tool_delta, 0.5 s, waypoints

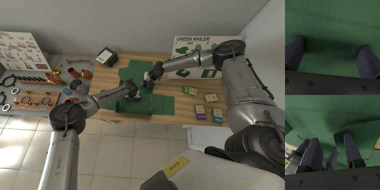R 18 686 346, -46 87 -17, 89 45 -9, 40. L -70 723 258, 0 100 0, 100 0 -8, 94. Base. Head -31 69. Camera 1518, 0 93 36, 100 0 0

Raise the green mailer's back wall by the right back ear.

R502549469451478516501 L499500506500500500501 B500500500
